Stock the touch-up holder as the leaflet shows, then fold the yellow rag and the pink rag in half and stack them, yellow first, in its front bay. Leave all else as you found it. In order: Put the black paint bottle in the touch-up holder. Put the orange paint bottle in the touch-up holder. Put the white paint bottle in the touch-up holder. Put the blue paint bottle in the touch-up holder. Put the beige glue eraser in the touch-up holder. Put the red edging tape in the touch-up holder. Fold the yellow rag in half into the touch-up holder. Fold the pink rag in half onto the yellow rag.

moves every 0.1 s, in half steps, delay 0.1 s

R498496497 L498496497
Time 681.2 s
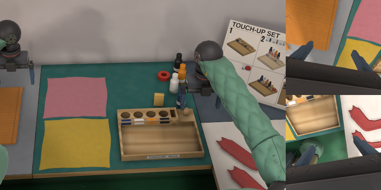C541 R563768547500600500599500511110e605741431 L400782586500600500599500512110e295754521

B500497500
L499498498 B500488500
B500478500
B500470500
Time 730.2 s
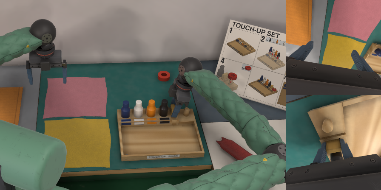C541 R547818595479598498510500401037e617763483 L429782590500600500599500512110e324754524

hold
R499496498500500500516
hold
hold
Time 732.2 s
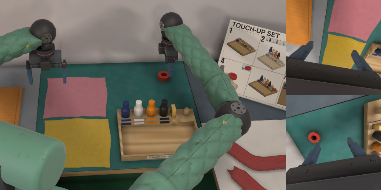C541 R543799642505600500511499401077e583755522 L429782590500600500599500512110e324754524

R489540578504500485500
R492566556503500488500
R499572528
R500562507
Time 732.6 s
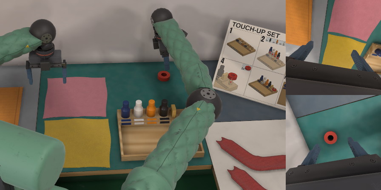C541 R541807660516599500510499401080e563756535 L429782590500600500599500512110e324754524

R502536496
hold
R498496497502500499500
hold
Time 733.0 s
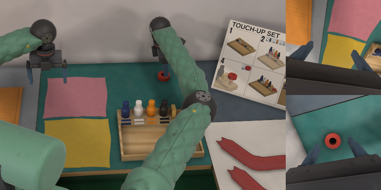C541 R541816661517599501511499401080e561759536 L429782590500600500599500512110e324754524

R496500498
R497518500
R497538500
R497544500502500499500
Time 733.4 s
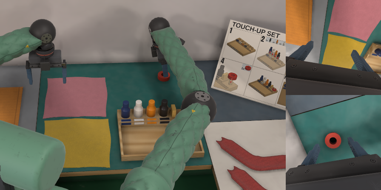C541 R541818662517599502511500401080e561760536 L429782590500600500599500512110e324754524

R498540501
R497522500
R498504497
hold
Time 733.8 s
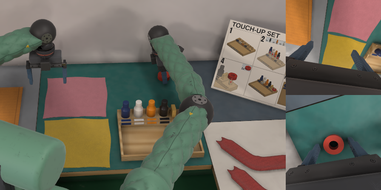C541 R541827662518598502510500401080e559764536 L429782590500600500599500512110e324754524

hold
R498496497500498500460
R498496497500500500460
R498496497500500500460
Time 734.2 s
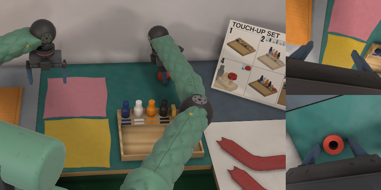C541 R541827662518598502511500401080e559764536 L429782590500600500599500512110e324754524

R498496497500500500460
R498494497500500500460
R499494496502500499490
R499494496502500499490
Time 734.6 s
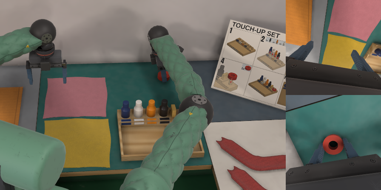C541 R541827662518598502511500401053e559764536 L429782590500600500599500512110e324754524

R498496497500500500490
hold
hold
hold
hold
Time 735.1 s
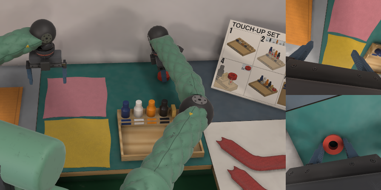C541 R541827662518598502511500401053e559764536 L429782590500600500599500512110e324754524

hold
R500470497
R501444492
R508436467
R516444438
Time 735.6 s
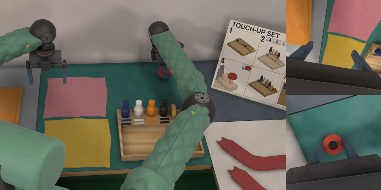C541 R541820661518598502511500401053e561762536 L429782590500600500599500512110e324754524

R525460416
R530476403
R530484400
R529484398
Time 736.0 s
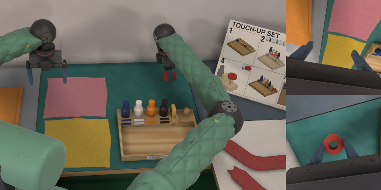C541 R547813642518598503511501401053e581759524 L429782590500600500599500512110e324754524

R529484398
R530486397
R527486400
R529484398
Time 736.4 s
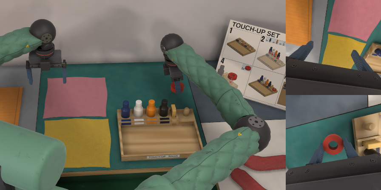C541 R553810621518598503511501401053e599759508 L429782590500600500599500512110e324754524

R530484400
R530488403
R522502426
R513516450
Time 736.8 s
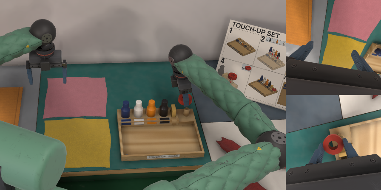C541 R559808602518598503511501401053e613758491 L429782590500600500599500512110e324754524

R505516476
R500504493498500501500
hold
hold
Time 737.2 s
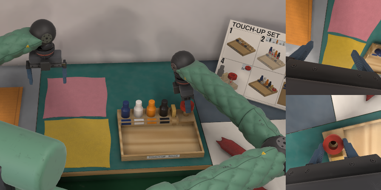C541 R561811596517598502511500401053e616758486 L429782590500600500599500512110e324754524

R499506496e493502510
R499518496e493504510
R499526498
R499526498
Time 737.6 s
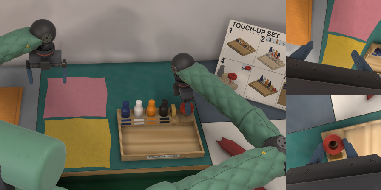C541 R561814596517598502511500401053e616758485 L429782590500600500599500512110e324754524

R498526497
R498526497
R499514498
hold
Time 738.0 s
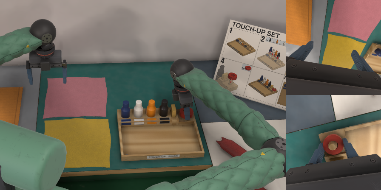C541 R561821596517598502511500401053e616760485 L429782590500600500599500512110e324754524

hold
R498496497500500500513 L499508486500486500493e500492500
R498492497e493506510 L501520474500470500487e493482498
R499470498e492496513 L500524470500464500500e494494495
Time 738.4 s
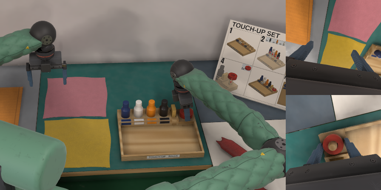C541 R561821596517599502511500401066e616760486 L429784588500600500598500519100e323753523

R499442498 L501524472500464500494
R498418497 L501524472500464500500
R496406495500504500500 L501524472500464500493
R483410490501520502500 L501524472502464499500
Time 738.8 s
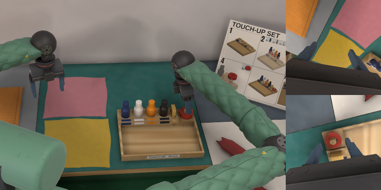C541 R561808596517599502511500401066e616757485 L430790582499600500589501545084e320753522

R467428482501536502497 L501524472502464499494
R458456477500546503500 L500524470499464498500
R455480476500550503500 L500524470499464498493
R453494478500552503500 L501524474500466500500
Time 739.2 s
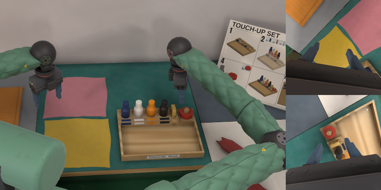C541 R554795592515599498482500402063e615755488 L430796576500600500573500568071e318757520

R455498476500552503497e486504521 L502524473500466500494
R454500475500552503500 L501524472500466500500
R451498474502552503500 L500524470500466500493
R452500476502550503500 L501524472500466500500
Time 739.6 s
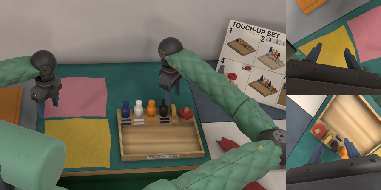C541 R544796587511599493445500417060e613755490 L431802571500600500553500585058e316760519

R453500478501550502496 L501522472500464500494
R453500478501552502500 L501524472500464500500
R453498478502552503500 L501526472500464500493
R453498478502552503500 L501526472500466500500
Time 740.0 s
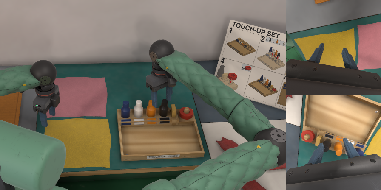C541 R533796583506599491417500444056e612757492 L431808565500600500528500596045e315764518

R452500476503554500497e488506517 L501528472500464500494
R453502478503552500500e488502517 L501540472500464500500
R453498480503550500500 L501550474500468500500
R452498479503552500500 L500554483502478499500
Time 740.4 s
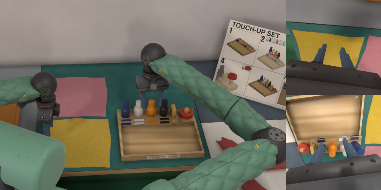C541 R525797579503600491403500476053e611757494 L431814560500600500504500600039e314770517

R450500477503554500496 L500554490502490499500
R453500478503552500500 L501532494
R456500478503552500500
R456500478503552500500 L498496497500500500500
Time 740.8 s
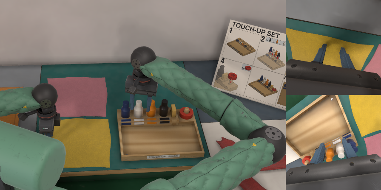C541 R513798575499600493402500520049e609758496 L432825558500600500494500600039e313776515

R453500478503552500497 L498496497
R452500479502552499500e481504524
R454500479502552499500e481504522
R454498479502552499500e480508523
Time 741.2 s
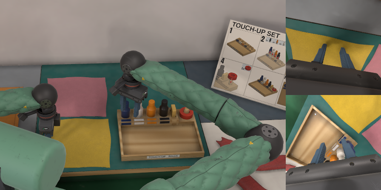C541 R503799570497600496418500557046e607759499 L432825557500600500494500600039e313776515

R456498478503552498496e479504526
R456502478503552498500e478508527 Le505510504
R454498479502552499500
R454502479502552499500
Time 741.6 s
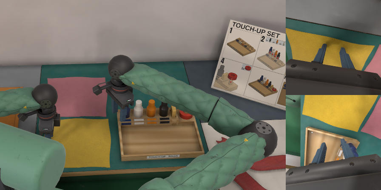C541 R494799566498600499447500585042e603760503 L432825558500600500494500600039e313776515

R456516478500550497497
R456530478500550497500
R459550478500548497500
R474572485500532500500
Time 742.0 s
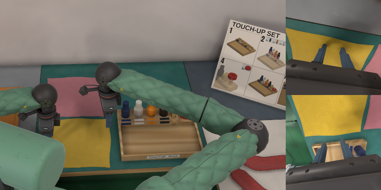C541 R484805562500600500483500599039e598762508 L432825558500600500494500600039e313775515

R487586492500514500500e491534504
R495578496e494530502
R498558497
R499530498
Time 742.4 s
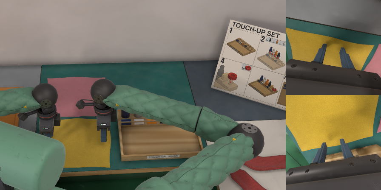C541 R482822561500600500493500600039e596768509 L432825558500600500494500600039e313776515

R499508498
hold
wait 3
R499498498 L498496497
hold
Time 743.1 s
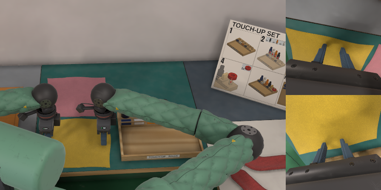C541 R482825561500600500493500600039e596770509 L432825557500600500494500600039e313776515

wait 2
R499502498 L498502497
R498512497 L497512492499498498500
R495516496 L497516492
R496510498 L496510495
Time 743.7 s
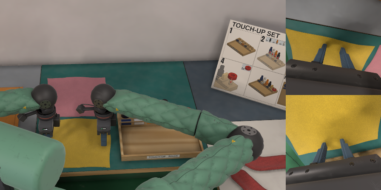C541 R482827561500600500493500600039e596771509 L431826557500600500493500600039e313776515

R499504498 L499502498
L499504498500500500497
L499504498500500500509
hold
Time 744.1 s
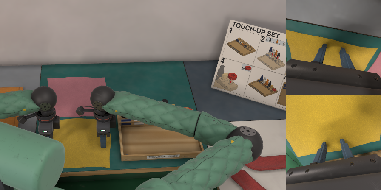C541 R481828561500600500493500600039e596772509 L431828557500600500493500600037e312777515

R499502498500500500495 L499502498500500500495
hold
hold
R499502498500500500495 L498502497500500500495
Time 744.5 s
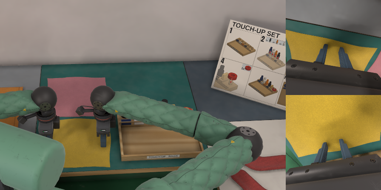C541 R481828561500600500493500600034e596772509 L431828557500600500493500600033e313777515

hold
R499502498500500500495 L498502497500500500495
hold
R499502498500500500495 L499504498500500500495
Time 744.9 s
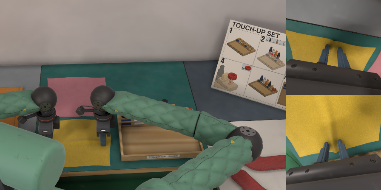C541 R481828561500600500493500600026e596772509 L431828557500600500493500600024e313777515

L499502498
R498502497500500500495 L499502498500500500495
hold
R498502497500500500495 L498502497500500500496
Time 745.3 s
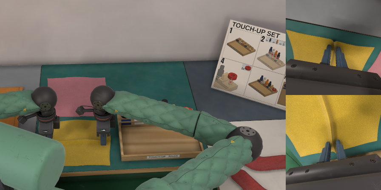C541 R481828561500600500493500600017e596772509 L431828557500600500493500600015e313777515

hold
R499502498500500500497 L498504497499500498497
hold
R499502498500500500497 L499502498500500500497
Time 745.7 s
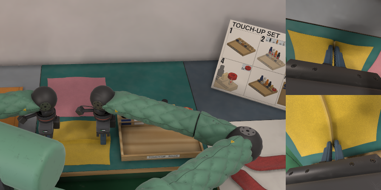C541 R481828561500600500493500600009e596772509 L431828557500600500493500600007e312777515

hold
R500502497500500500497
hold
hold
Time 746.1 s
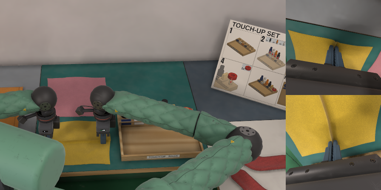C541 R481828561500600500493500600002e596772509 L431828557500600500493500600002e313777515

R499494496 L498496497
R498484497 L498484497
R499480498500500500505 L499480498
hold
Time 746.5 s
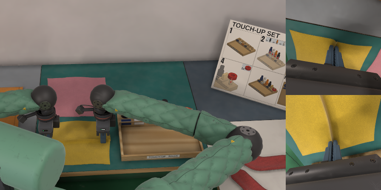C541 R481827561500600500493500600002e596771509 L431827557500600500493500600002e312777515

hold
hold
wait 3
R499470498 L498470497
R498444497 L498444497
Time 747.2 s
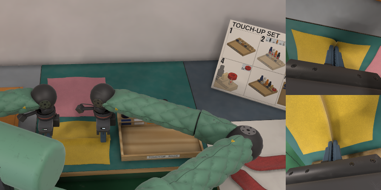C541 R481826561500600500493500600002e596771509 L431826557500600500493500600002e312776515

R498424497 L499422498
R499418496 L500416497
R502408499e497462510 L502410499
R507410500 L506412498
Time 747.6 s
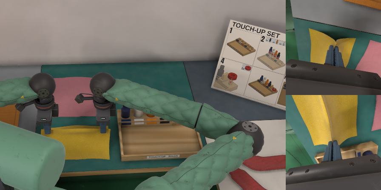C541 R481811561500600500493500600002e596766510 L431811557500600500493500600002e313769516

R518412504500498500500 L520412503
R535420506 L536418505e540436527
R558432514 L558432511
R576450518 L576448515e573444538
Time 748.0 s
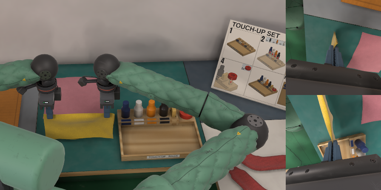C541 R486792562500600500492500600002e599757508 L436792558500600500493500600002e318757520

R588472521 L589474518500498500500
R595488524502498499500 L594486522
R595500524 L596500521
R596498525 L597502522502498499500
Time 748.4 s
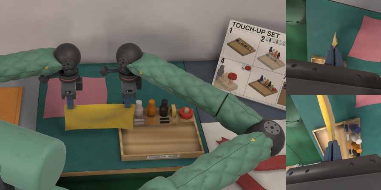C541 R503786566499600500492500600002e608754498 L453786561500600499492500600002e335748528

R595500524 L596504521
R598502524500498497500 L598502521
R598502524 L598502521502498499500
R596500525500498500500 L598502521
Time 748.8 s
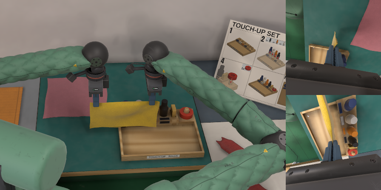C541 R527787572500600500490500600002e616754486 L477787567500600499491501600002e357747534

R598500524 L598502521
R591500522 L592502519
R577500520502498499500 L578500517502498499500
R560498513e508496487 L560500513
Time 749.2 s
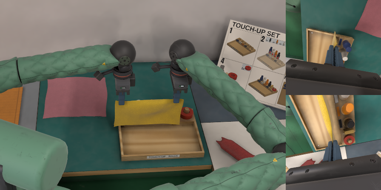C541 R549788578500600500490500599002e621754477 L499788572500600499490501600002e379746536

R529496506 L529498506
R506494501 L506496501
hold
L498498497
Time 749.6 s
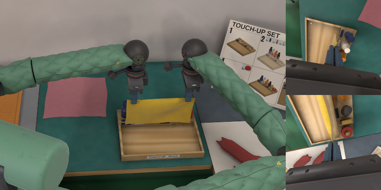C541 R557788580500600500489500599002e623753474 L508788574500600500489500599002e387746536

hold
hold
R500520497 L499518498
R499542496 L498540497501500502500
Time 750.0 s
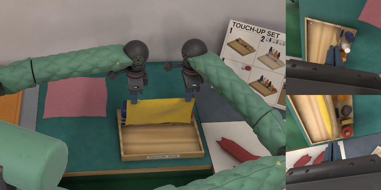C541 R558788580500600500489500599002e623753473 L508788574500600500489500599002e387746536

R499550488506500501500 L500550490507500502500
R502548479514500502500 L502548479514500502500
R504540465522500503500 L502542463524500502500
R504532455528500504500 L504532455528500501500
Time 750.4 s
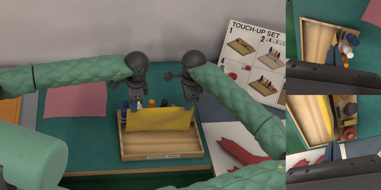C541 R558799578500600505489495599002e625755468 L508799572499600505489495599002e387750536

R502528453531500504500 L502528453530500503500
R504530455531500504500 L502530456528500504500
R503532460528500504500 L503532460527500502500
R502532463527500502500 L502534463527500502500
